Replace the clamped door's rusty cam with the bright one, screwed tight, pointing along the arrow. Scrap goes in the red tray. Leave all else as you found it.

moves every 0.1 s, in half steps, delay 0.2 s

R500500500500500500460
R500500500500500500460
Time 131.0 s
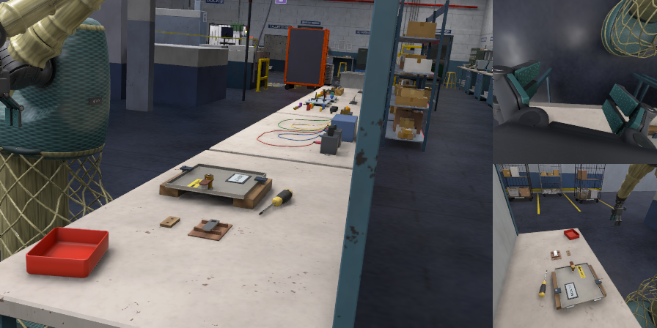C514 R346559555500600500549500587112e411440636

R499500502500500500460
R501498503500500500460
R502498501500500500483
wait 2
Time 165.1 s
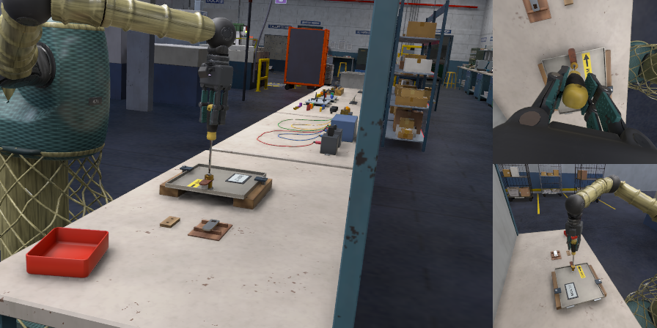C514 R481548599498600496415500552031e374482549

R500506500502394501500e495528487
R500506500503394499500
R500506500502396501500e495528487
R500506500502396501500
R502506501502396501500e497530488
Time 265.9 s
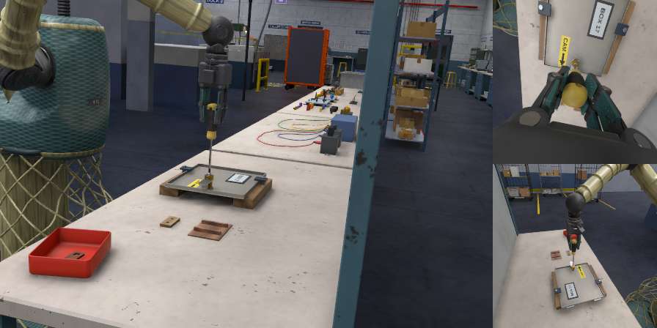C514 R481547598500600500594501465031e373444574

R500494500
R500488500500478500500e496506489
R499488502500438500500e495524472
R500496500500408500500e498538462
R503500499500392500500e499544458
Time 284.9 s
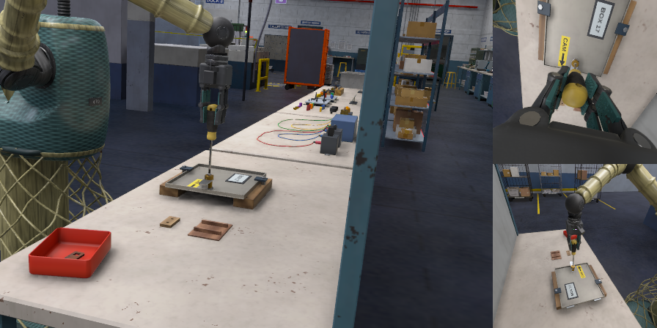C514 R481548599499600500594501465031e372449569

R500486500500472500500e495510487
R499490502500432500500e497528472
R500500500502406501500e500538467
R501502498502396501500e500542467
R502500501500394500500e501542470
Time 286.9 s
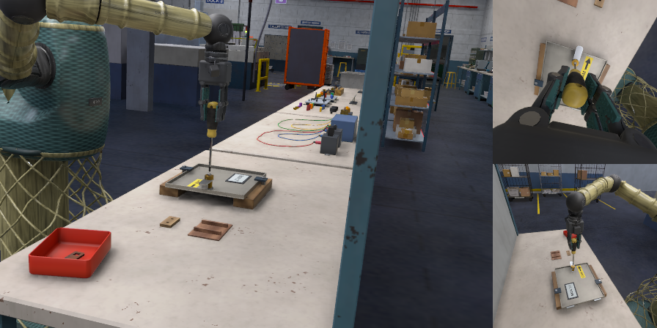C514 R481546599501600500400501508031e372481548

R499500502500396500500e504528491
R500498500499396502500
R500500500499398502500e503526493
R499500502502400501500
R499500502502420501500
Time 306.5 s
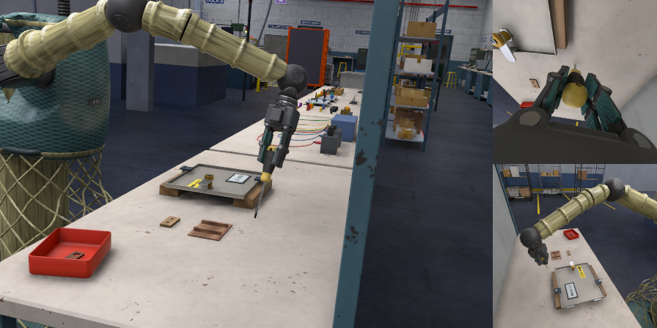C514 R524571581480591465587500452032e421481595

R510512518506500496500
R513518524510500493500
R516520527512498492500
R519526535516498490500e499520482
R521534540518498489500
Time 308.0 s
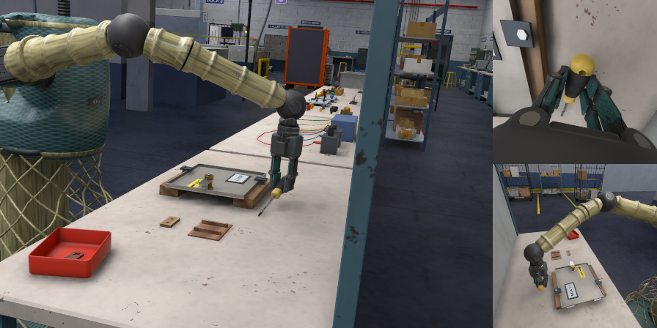C514 R535597602499600499588500452032e423499588

R505536509e506528501
R503526508e502524495
R501514503e500510496
R501510503503500497510
R501510503503500499508
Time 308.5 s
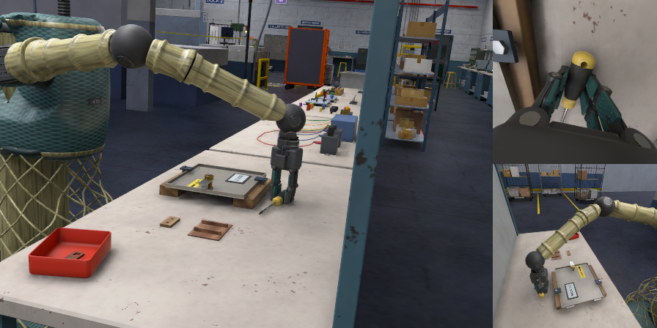C514 R536604604500600499588500452032e425504589

hold
hold
hold
hold
hold
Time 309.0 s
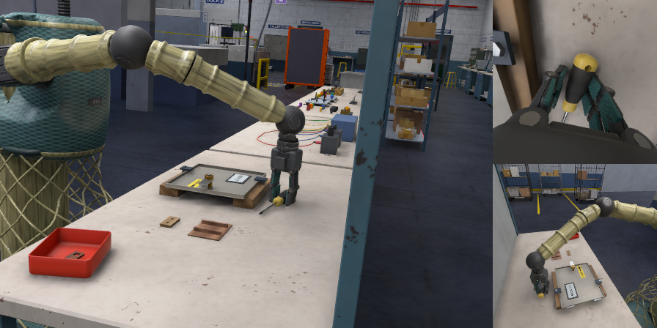C514 R537605604500600500588500452040e425504589

hold
R500482500500500500513
R500464500
R500444500
R500434500e489464500
R500432500e492468499
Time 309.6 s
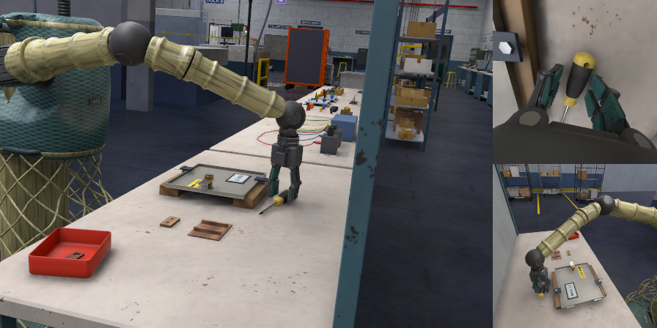C514 R537598604500600500588500452053e424500589

R500436500e491468500
R500448500e493474501
R499464502e496484500
R499482502e499490502
Re500498500
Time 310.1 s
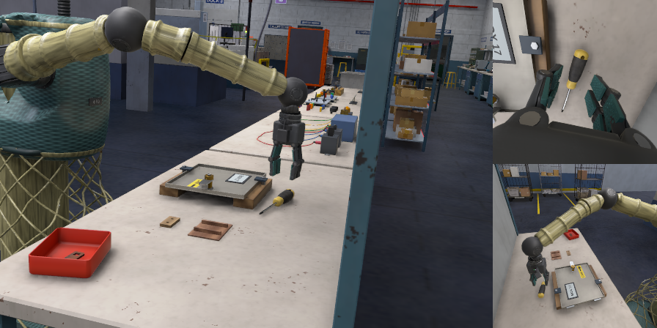C514 R536583604500600500588500452053e422492588

hold
R500500500
hold
hold
hold
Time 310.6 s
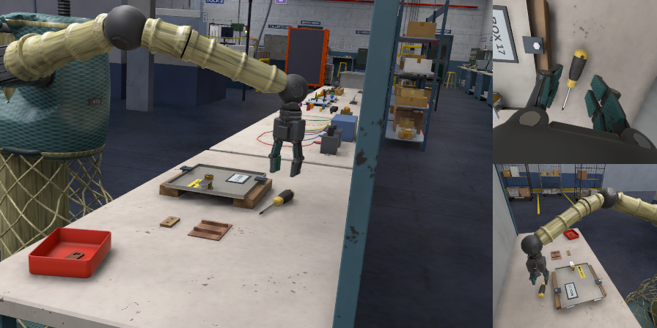C514 R536582604500600500588500452053e421492588

hold
hold
hold
hold
hold
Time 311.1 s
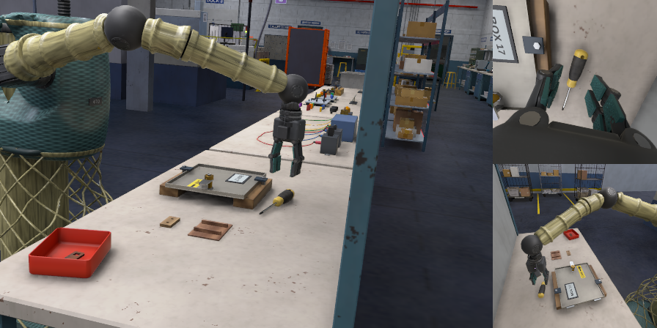C514 R536583604500600500588500452053e421492588

done
